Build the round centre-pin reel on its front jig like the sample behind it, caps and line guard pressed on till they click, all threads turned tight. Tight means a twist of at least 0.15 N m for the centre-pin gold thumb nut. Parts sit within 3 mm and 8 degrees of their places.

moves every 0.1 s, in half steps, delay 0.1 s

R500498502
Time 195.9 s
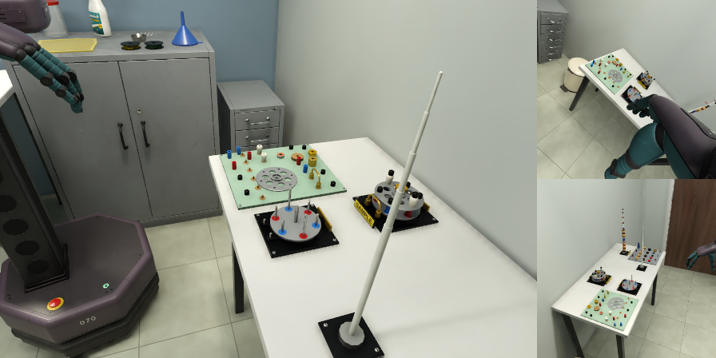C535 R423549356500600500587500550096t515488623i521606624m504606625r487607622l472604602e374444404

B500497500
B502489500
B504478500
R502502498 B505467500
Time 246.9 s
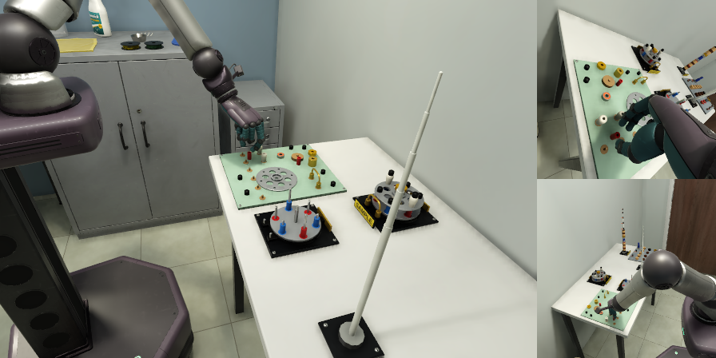C535 R495613449500600500589500454021t515529625i524565626m506565626r490541566l479539559e419489468

R498528498e506528519
Re503518512
R498506498
Rt500506500i500494500m500494500
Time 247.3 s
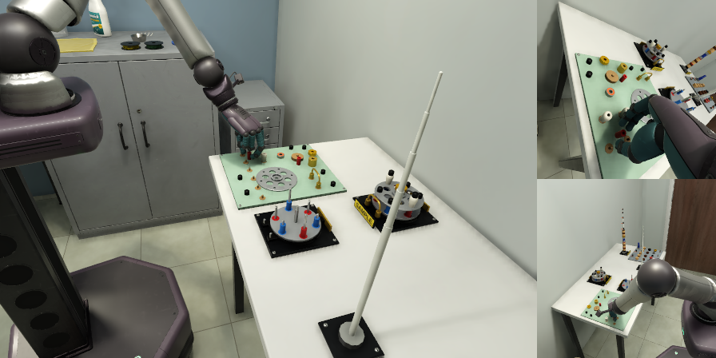C535 R495618449500600500589500454021t515529625i524565626m506565626r490541566l479539559e421493471

hold
Rt500506500i500493500m500494500
Rt500505500i500493500m500493500
Rt500505500i500493500m500494500
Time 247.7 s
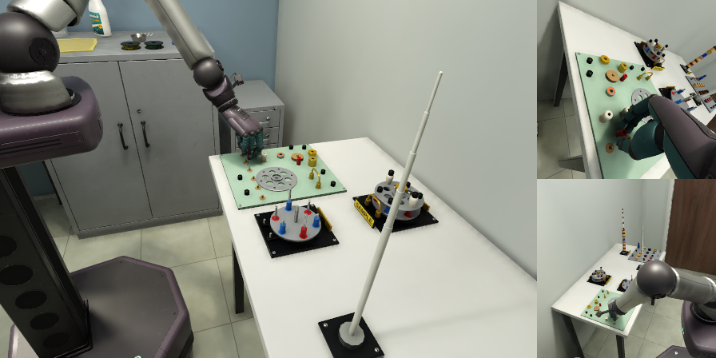C535 R495618449500600500589500454011t515534625i524559626m506559626r490541566l479539559e421494472

Rt500501499i500498499m500493499
Rt501505498i499497498m500498498
Rt501508497i499497498r500500497l500500498
R500496498t501508498
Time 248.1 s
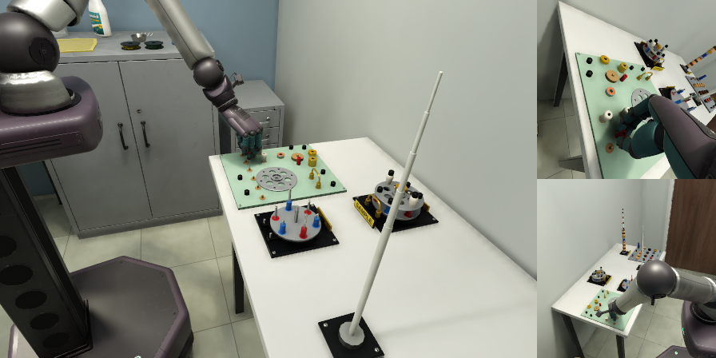C535 R495618449500600500589500454005t515534625i524555626m507554626r490541566l479539559e421494472

R500476496500498498500r500500497l501500497
R505452488500494498500m499497499r500500497
R519430462500484500500l501501498
R538420433500474500500
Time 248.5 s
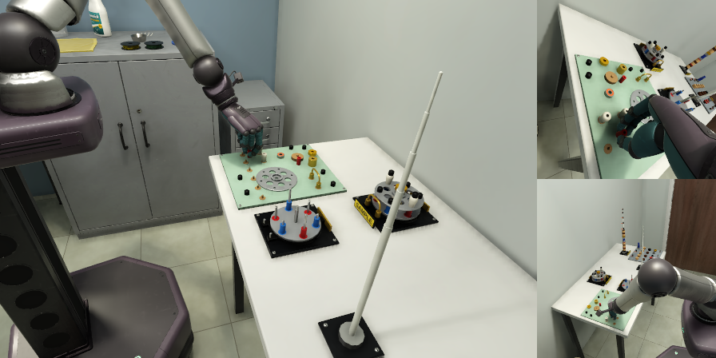C535 R495616449500600500589500454004t515536624i524555626m506555626r490540562l479539556e420492471

R557426401500466500500m500498499r499501498l500501499
R569440382500462500500
R574456370500462500500i499496499l500500499e570494452
R576466366500464500500
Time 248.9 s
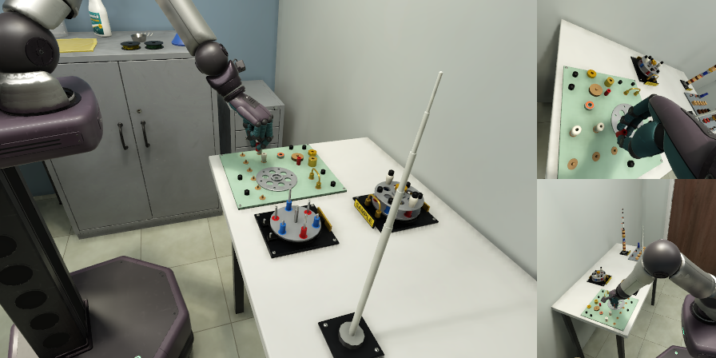C535 R503604436500600500595500469004t515537624i524556626m506554625r490541560l479541555e424484462

R576476364500464500500i498495498
R576482362500464500500
R577490360500462500500
R577496360502462500500
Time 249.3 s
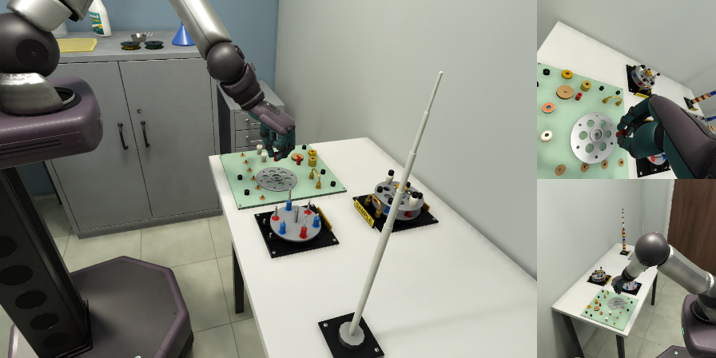C535 R513600419500600499599500486004t514537624i524556626m506554625r490541560l479540554e438485453

R576504362502460500500
R572512372500460498500
R555522402500466498500
R534530437500474498500
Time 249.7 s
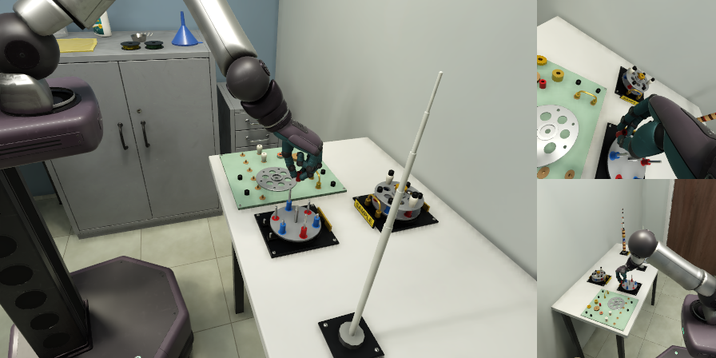C535 R527600395499600500600501509004t514537624i524556626m506554625r490541560l479540554e456492440

R515526467
hold
hold
R500500500
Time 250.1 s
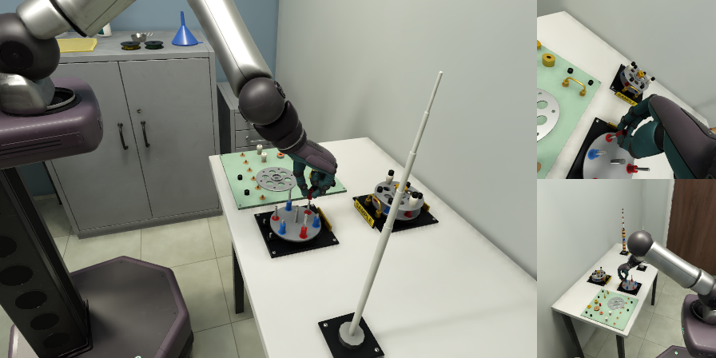C535 R531604387500600500598500520004t514537624i524556626m506554625r490541560l479540554e463498432

hold
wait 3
R498498502
hold
hold
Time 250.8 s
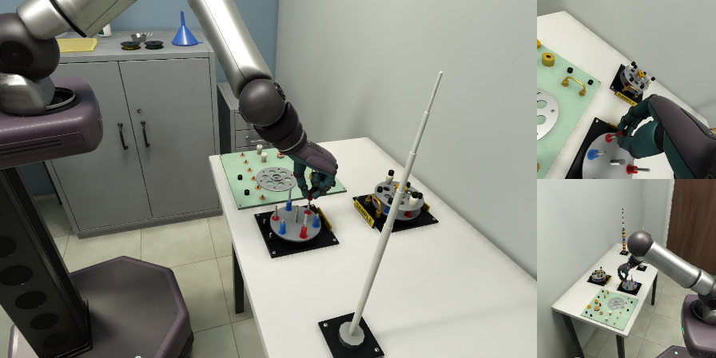C535 R532604387500600500598500521004t514537624i524556626m506554625r490541560l479540554e464498432

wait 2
R498500500
R498504500
R498506500
R498510500
R498512500
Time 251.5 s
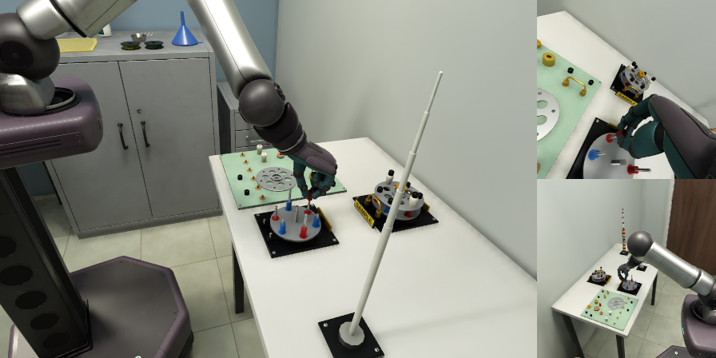C535 R532605387500600500598500521004t514537624i524556626m506554625r490541560l479540554e464498432

R498512500
R498510498
hold
hold
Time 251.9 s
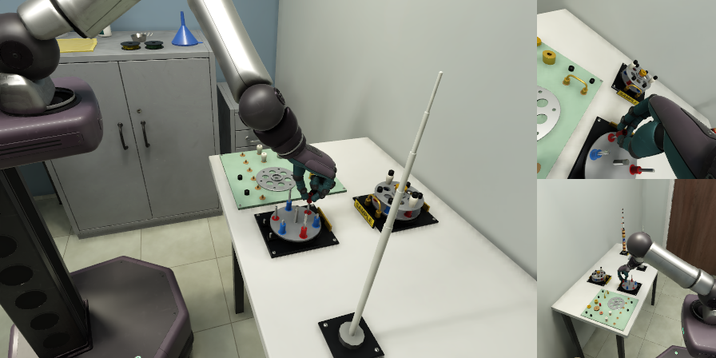C535 R532607387500600500598500521004t514537624i524556626m506554625r490541560l479540554e464499432

hold
hold
R498512500
R498526500
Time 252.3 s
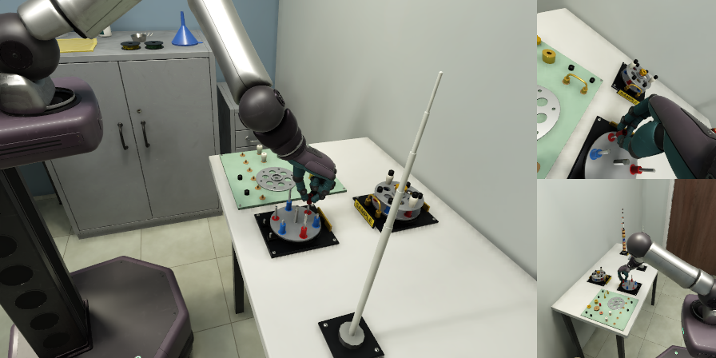C535 R532607387500600500598500521004t514537624i524556626m506554625r490541560l479540554e465500432

R498538500
R498538500t500505499i500497499m500499500
R498528500t500502500i500499500
Rt500499500i500501500m500501500
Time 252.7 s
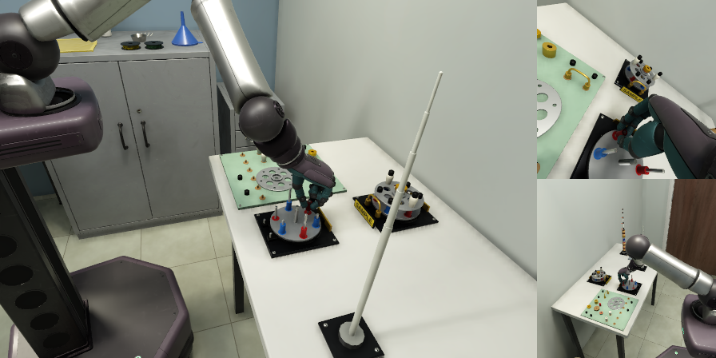C535 R532613387500600500598500521004t514537624i524556626m506555626r490541560l479540554e466503432

Rt500497500i499503500m500503500
Rt500495500i500505500m500505500
Rt501492499i500509499m500510499r500500502l500500502
Rt501495500i500506500m500507500r500501503l500498503
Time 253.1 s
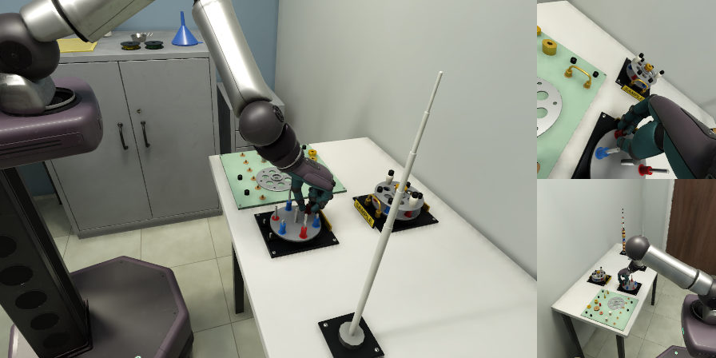C535 R532614387500600500598500521010t514534625i524559626m506558626r490541560l479540554e467504432

Rt501498500m500504500r500500504
R498496500r500500502l501499503
R498480500i500499500r500500502
R498460502500498500500r500500502e485478507
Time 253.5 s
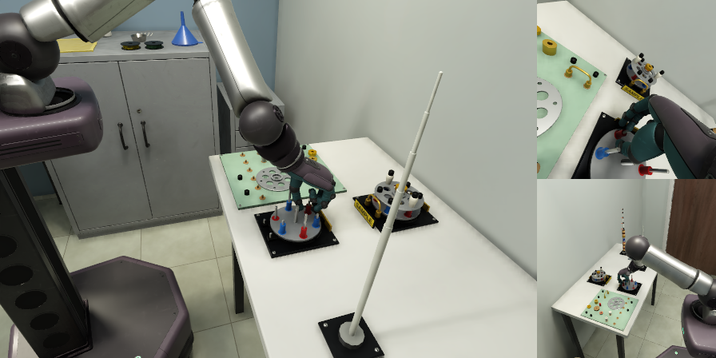C535 R532614387500600500598500521021t515529624i524565626m506564625r490541563l478539557e467504432

R497438510500492500500l500500501e477464510
R498430526500484500500i500501500r500499501
R497440558500474500500i500501500r500499501
R496458592500464500500
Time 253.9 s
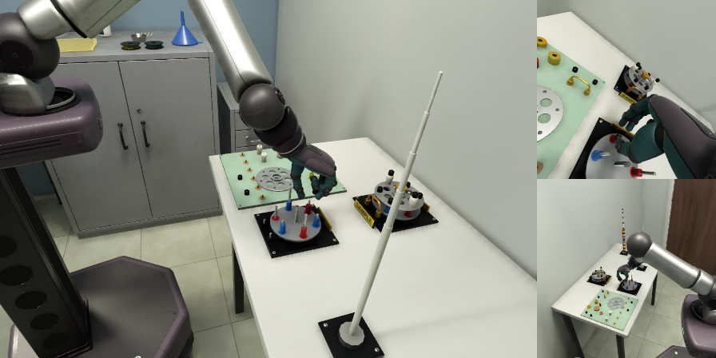C535 R532605389500600500597500525021t515529624i524565626m506564625r490541565l478539559e464499433

R495478620500458500500
R496488634500456500500e468488543
R496498640500456500500e472498548
R494502640500456500500e474502548
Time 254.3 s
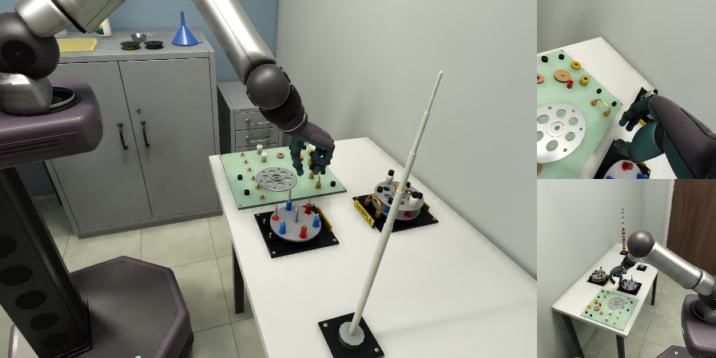C535 R531601407500600500589500545021t515529624i524565626m506564625r490540566l478539559e459495438

R494510640502456500500e478508544
R494516638502456500500
R494526632502456500500
R495534620500458500500
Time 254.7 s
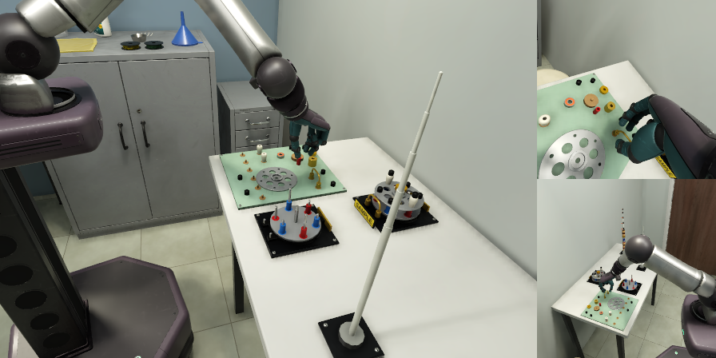C535 R531603426500600500578500563021t515529624i524565626m506564625r490540566l478539559e455496445

R496542590500466500500
R497542558500474500500
R498532528
hold
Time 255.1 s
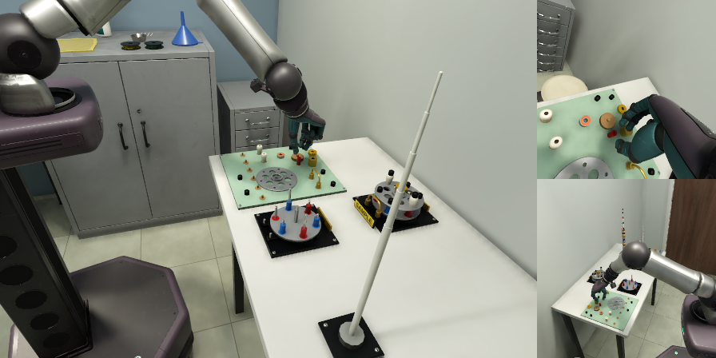C535 R530609443500600499563500578021t515529624i524565626m506564625r490540566l478539559e456500449

R498506502
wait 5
R498498496
hold
hold
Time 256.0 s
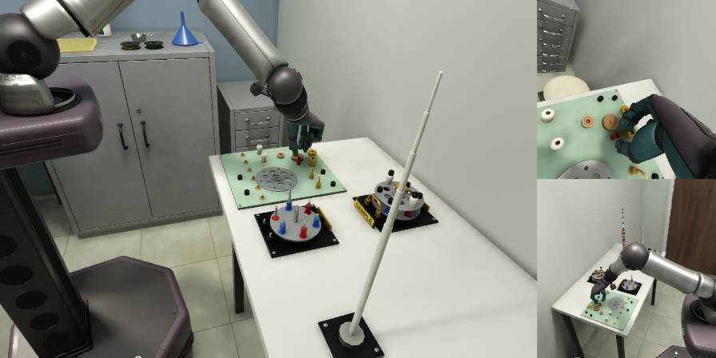C535 R530611444500600500561500579021t515529624i524565626m506564625r490540566l478539559e457501449

R500512498
R502528500e514526505
R502540500
R502540500
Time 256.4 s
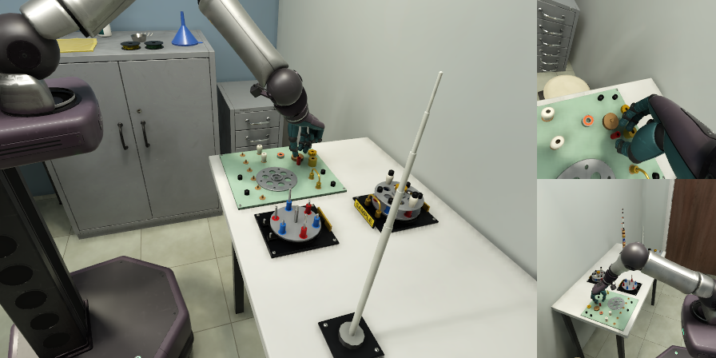C535 R530612444500600500561500579021t515529624i524565626m506564625r490540566l478539559e457502449

R498530500
hold
hold
Rt500505500i500494500m500495500
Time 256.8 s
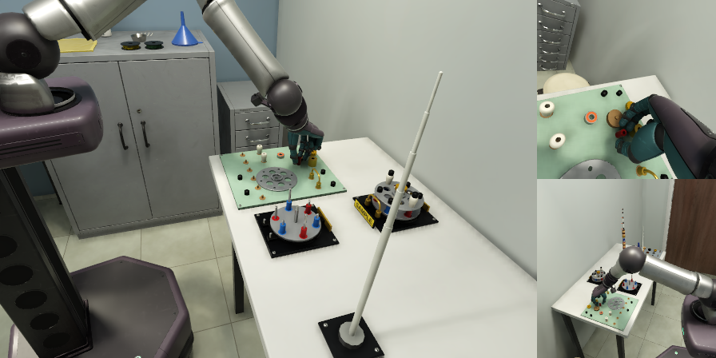C535 R530618444500600500561500579021t515529624i524565626m506564625r490540566l478539559e459506449

hold
Rt500505500i500494500m500495500
Rt500505500i500493500m500495500
Rt500505500i500493500m500495500
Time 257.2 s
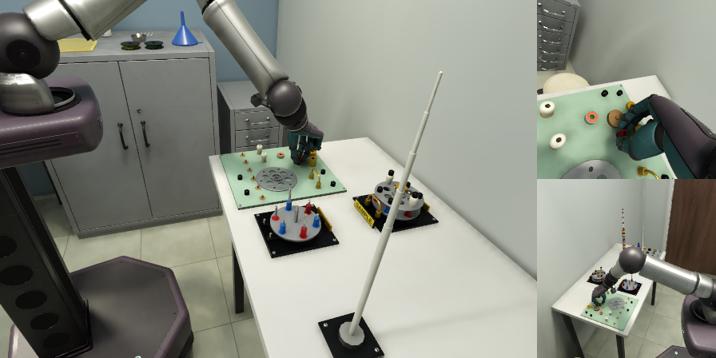C535 R530618444500600500561500579011t515534625i524560626m506560625r490540566l478539559e459506449

Rt500505500i500492499m500495500
Rt500502499i499497499m500499499
Rt501506497i499496498m500498498r500500499l500501499
R500496498t501508497m500498498r500500497l501501498
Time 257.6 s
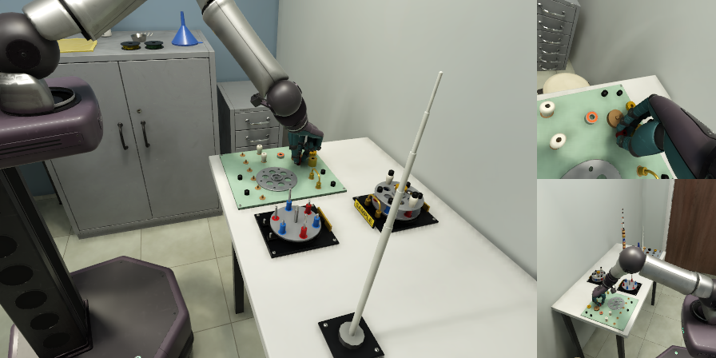C535 R530618444500600500561500579004t515536625i525554626m506556626r490540566l478539559e459506449

R500478498t501507498l501501497
R499454492r500500497
R493426471500504500500m500497499r500500497l500500498
R483410444500510500500e471440483
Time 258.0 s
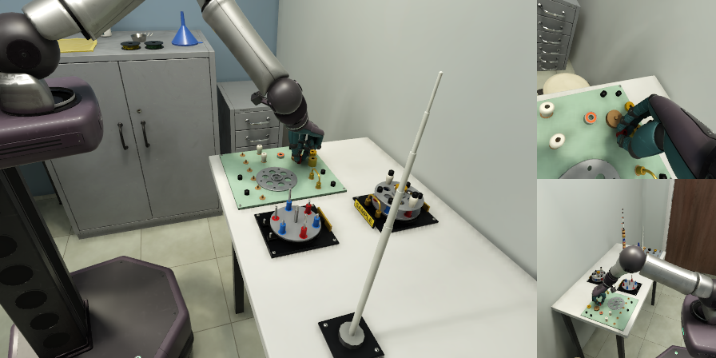C535 R530616444500600500561500579004t515537624i525555626m506556625r490540563l479540556e459505449

R476410412500514500500r500501498l500501498e474438474
R468424387500516500500e483446464
R465442370500516500500e496456455
R462458362500516502500e504466450
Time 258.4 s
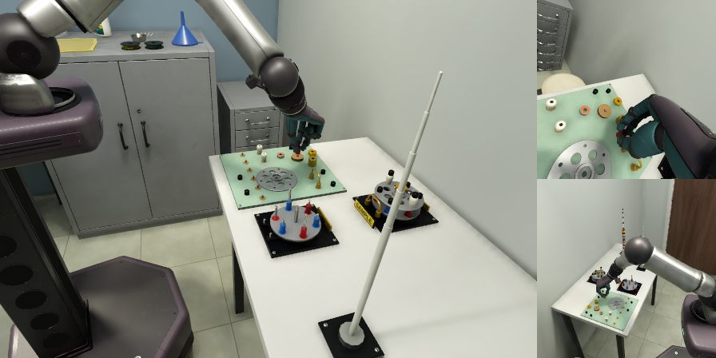C535 R528604435500600500565500576004t515537624i525555626m506556625r490541560l479540554e454495445

R460470358500516502500e513476445
R461480356500516500500e519486441
R459492356500518500500e526494438
R459500356500518500500e532502437
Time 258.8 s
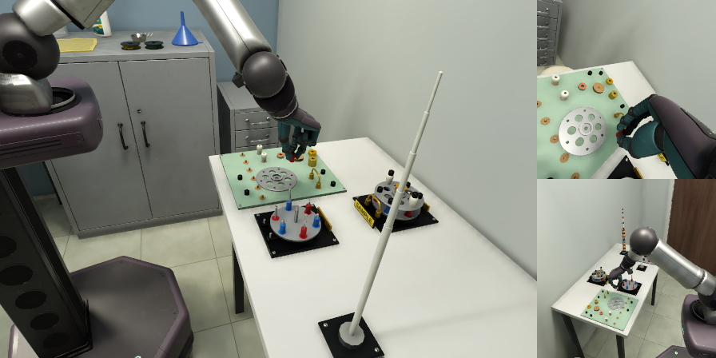C535 R522597411500600500572500569004t515537624i525555626m506556625r490541560l479541554e456490437

R460514358500518500500e538514433
R463526368500518500500e542524433
R471538399500514500500e539530445
R480544434500512500500e534532461
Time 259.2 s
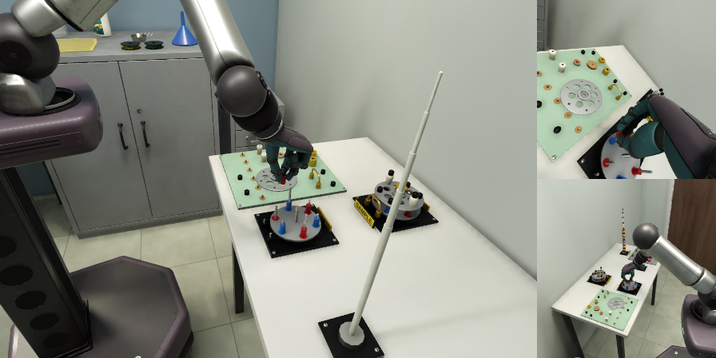C535 R517598392500600500578500563004t515537624i525555626m506556625r490541560l479541554e461491427

R489536467
hold
hold
hold
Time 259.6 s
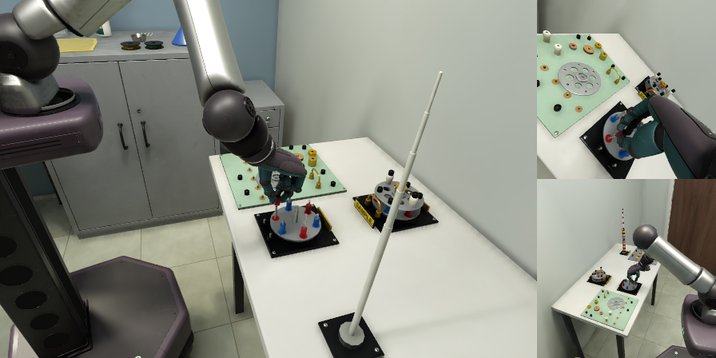C535 R514604381500600500582500558004t515537624i525555626m506556625r490541560l479541554e465495422

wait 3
R498498502
hold
hold
R498500502
R498502504
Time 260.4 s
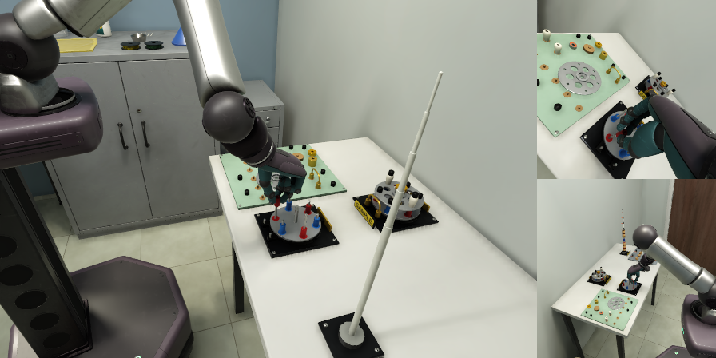C535 R514604381500600500582500558004t515537624i525555626m506556625r490541560l479541554e465495422

R498506504
R498510504
R498512502
R498512500
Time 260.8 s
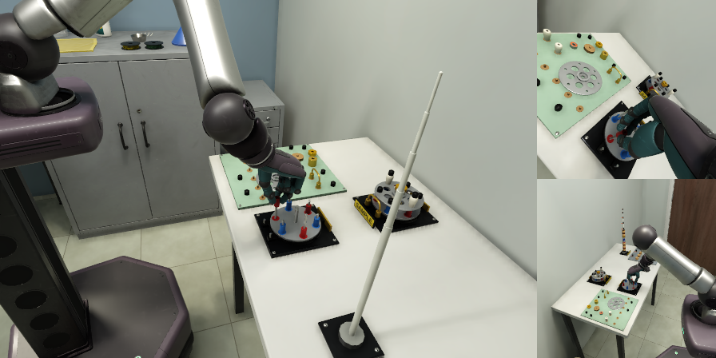C535 R514606382500600500582500558004t515537624i525555626m506556625r490541560l479541554e465496422

R498510498
hold
hold
hold
